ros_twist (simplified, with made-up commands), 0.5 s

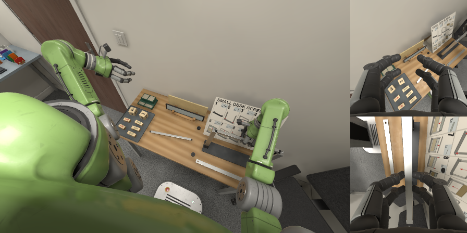R 484 -202 1017, -6 -3 -100, 100 3 -6, 10, tips 19 -13 146, 18 13 145, -18 13 145, -18 -13 145. L 484 440 1232, 60 -47 -64, -61 -79 1, 34, tips 19 25 146, 18 -25 146, -18 -25 146, -18 25 146. Base. Camera 97 29 1665, 49 21 -85, 40 -92 0

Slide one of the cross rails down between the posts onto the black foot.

right_twist: {linear: {x: 0.001, y: -0.007, z: -0.076}, angular: {x: 0.07, y: 0.00, z: 0.00}}
right_gripper: {position: 0.000}
right_thumb: {thumb_x: 0.000, thumb_y: 0.000, thumb_z: 0.000}
right_index: {index_x: 0.000, index_y: 0.000, index_z: 0.000}
right_middle: {middle_x: 0.000, middle_y: 0.000, middle_z: 0.000}
right_ring: {ring_x: 0.000, ring_y: 0.000, ring_z: 0.000}
left_twist: {linear: {x: 0.000, y: 0.000, z: 0.000}, angular: {x: 0.00, y: 0.00, z: 0.00}}
left_gripper: {position: 0.034}
left_thumb: {thumb_x: 0.000, thumb_y: 0.000, thumb_z: 0.000}
left_index: {index_x: 0.000, index_y: 0.000, index_z: 0.000}
left_middle: {middle_x: 0.000, middle_y: 0.000, middle_z: 0.000}
left_ring: {ring_x: 0.000, ring_y: 0.000, ring_z: 0.000}
cmd_vel: {linear: {x: 0.000, y: 0.000}, angular: {z: 0.000}}
